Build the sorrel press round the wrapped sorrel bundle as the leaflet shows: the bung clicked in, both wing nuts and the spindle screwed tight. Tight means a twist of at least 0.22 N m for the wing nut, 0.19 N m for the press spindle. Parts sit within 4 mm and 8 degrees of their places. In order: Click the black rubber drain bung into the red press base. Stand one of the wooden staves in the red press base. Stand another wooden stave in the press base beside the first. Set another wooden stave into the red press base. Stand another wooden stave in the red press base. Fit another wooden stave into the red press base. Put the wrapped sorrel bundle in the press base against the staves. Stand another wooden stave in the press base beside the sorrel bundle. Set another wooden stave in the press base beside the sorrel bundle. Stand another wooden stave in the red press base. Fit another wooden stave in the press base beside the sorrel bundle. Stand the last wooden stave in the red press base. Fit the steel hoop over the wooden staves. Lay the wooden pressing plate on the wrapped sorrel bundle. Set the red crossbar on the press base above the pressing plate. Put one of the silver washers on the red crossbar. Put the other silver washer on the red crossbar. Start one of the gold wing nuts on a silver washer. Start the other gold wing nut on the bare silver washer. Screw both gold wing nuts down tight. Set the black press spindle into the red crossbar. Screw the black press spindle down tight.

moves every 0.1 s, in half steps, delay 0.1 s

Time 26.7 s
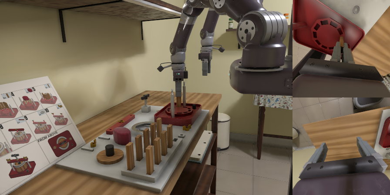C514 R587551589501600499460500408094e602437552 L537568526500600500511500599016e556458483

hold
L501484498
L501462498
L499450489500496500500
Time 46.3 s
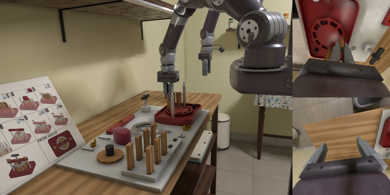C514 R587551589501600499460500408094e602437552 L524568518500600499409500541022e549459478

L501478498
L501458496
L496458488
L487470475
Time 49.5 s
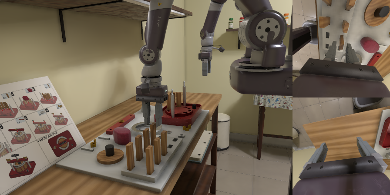C514 R587551589501600500460500408094e602437552 L505569432500600499408500539032e530446428

L503518499
L503508499
hold
hold
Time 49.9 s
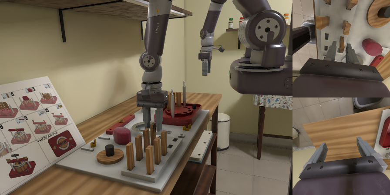C514 R587551589501600500460500408094e602437552 L505573432500600499408500539032e528450429

L501498498500500500468
hold
hold
hold
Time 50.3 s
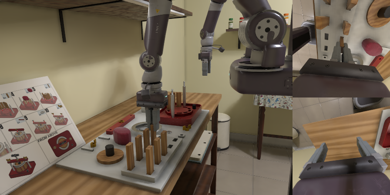C514 R587551589501600500460500408094e602437552 L505573432500600499408500539011e527450429

L503496499
L503478499
L501458503
L505460516500496500500
L507470536500492500500
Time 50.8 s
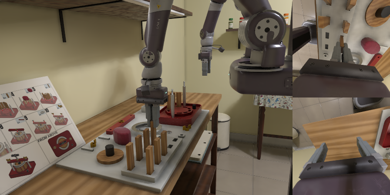C514 R587551589501600500460500408094e602437552 L505568432500600499408500539011e530446428

L508476566502486501500
L513478588502482501500
L515478602502478501500
L518478607503476499500
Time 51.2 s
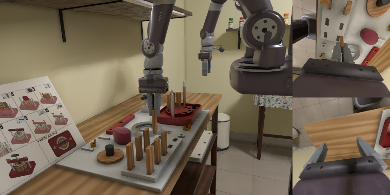C514 R587551589501600500460500408094e602437552 L507563445499600499404500529011e535442436

L519480607503476499500
L519482607503478499500
L522482606504478499500
L524482607504476499500
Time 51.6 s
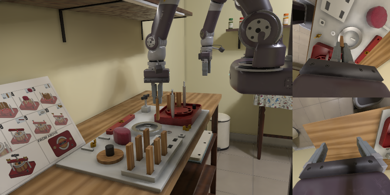C514 R587551589501600500460500408094e602437552 L510558469499600498401499512011e541442449

L526482606503476499500
L529486604503476499500
L534496602503478499500
L536506594503478499500
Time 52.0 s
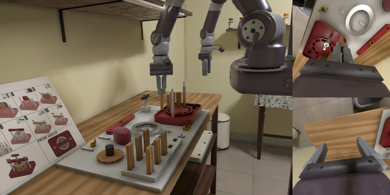C514 R587551589501600500460500408094e602437552 L516555492499600498400499494011e546444461

L534516574503482499500
L529522554504486499500
L518526529
L506528508
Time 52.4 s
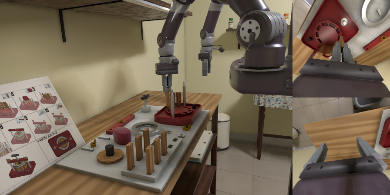C514 R587551589501600500460500408094e602437552 L523558509500600499402499481011e549449470

L501518498
L501506496
hold
L503500499
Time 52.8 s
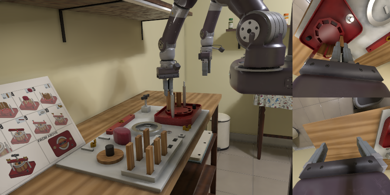C514 R587551589501600500460500408094e602437552 L523562510500600500402500480011e549452472

hold
hold
hold
L501500496500498500500
L503502499498498499500
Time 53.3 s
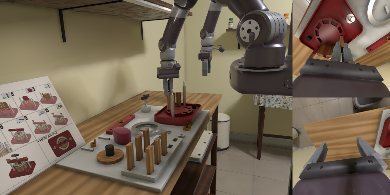C514 R587551589501600499460500408094e602437552 L524563510500600500402500480011e549452472

L503504499
L501506498
L501508498
L501508498
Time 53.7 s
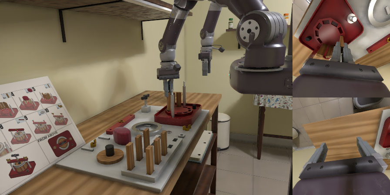C514 R587551589501600499460500408094e602437552 L524564510500600499402500479011e549453473

L501508496
L501510496
L501510498
L501508498
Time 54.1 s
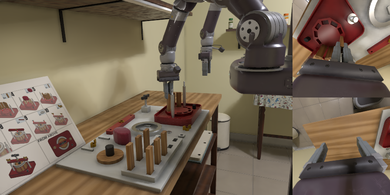C514 R587551589501600499460500408094e602437552 L524566510500600499402500479011e548455474

L501508498
L501508496
L501508496
L501512496
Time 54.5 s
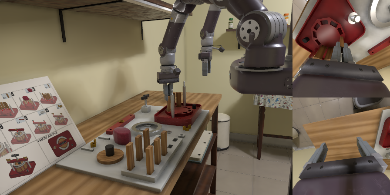C514 R587551589501600499460500408094e602437552 L524568510500600499402500479011e548456474

L501514496
L501498498
hold
hold
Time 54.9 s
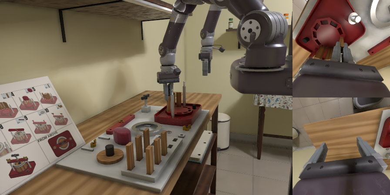C514 R587551589501600499460500408094e602437552 L524568510500600499402500479011e548456475

hold
hold
hold
L501500496500500500511
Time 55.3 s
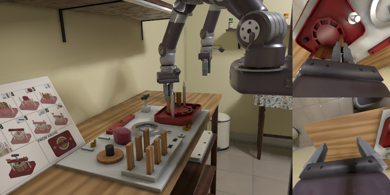C514 R587551589501600500460500408094e602437552 L524568510500600499402500479011e548456474

hold
hold
hold
L501488496
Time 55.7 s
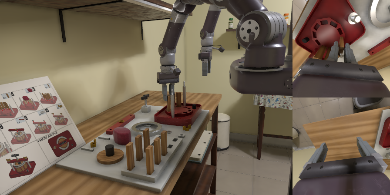C514 R587551589501600499460500408094e602437552 L524568510500600499402500479022e548456475

L503466497
L501448492
L498440480500502500500
L494438462500506500500
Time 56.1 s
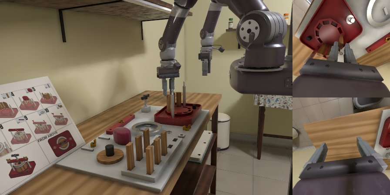C514 R587551589501600499460500408094e602437552 L524559508500600499402500480022e550449470

L488438439500512500500
L483446418500516500503
L481468403500518500500
L481488393500518500500
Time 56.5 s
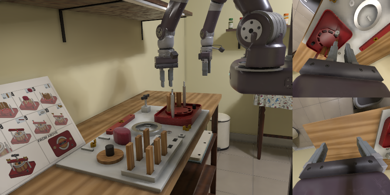C514 R587551589501600499460500408094e602437552 L520548495500600500401500489025e551441461

L480504388498520499500
L480514388497520501504
L481520391497520501500
L484524389497520501500
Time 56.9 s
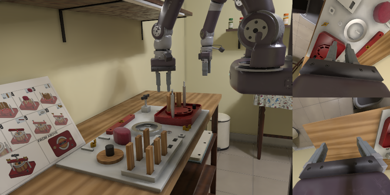C514 R587551589501600499460500408094e602437552 L516550472500600500400500504029e549436449

L486524390497520501500
L488524389497520501503
L488526389497520501500
L489526387497520501500
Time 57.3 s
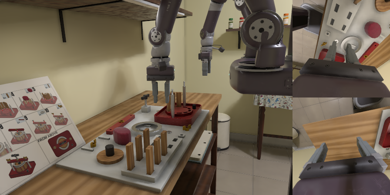C514 R587551589501600499460500408094e602437552 L513555449500600501402500519032e544436438

L493526388497520501500
L496524389497520501500
L501524395496518501500
L505522409496516501500
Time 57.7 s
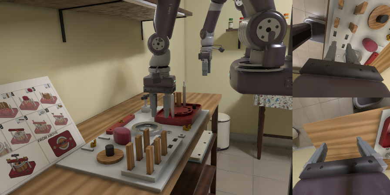C514 R587551589501600499460500408094e602437552 L511561423500600501406500535032e537439422

L507516433497512501500
L506512456498508499500
L506508477
hold
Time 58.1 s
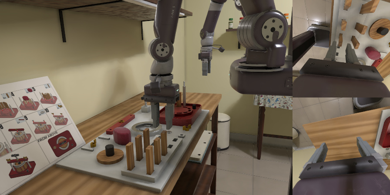C514 R587551588501600500460500408094e602437552 L512564413500600500409500541032e536441415

hold
L501500498
hold
hold
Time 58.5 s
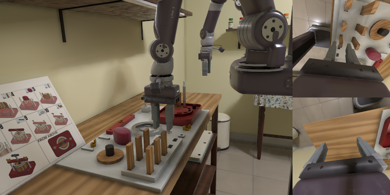C514 R587551589501600500460500408094e602437552 L512565413500600500409500541032e535442415

hold
L504514499499498502500
L506530500
L504534501500498500500
L502530501
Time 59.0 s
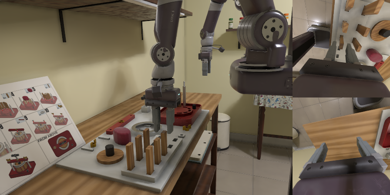C514 R587551589501600500460500408094e602437552 L513568413500600499408500540032e533444415

L501518498
L503506499
L503500499
hold
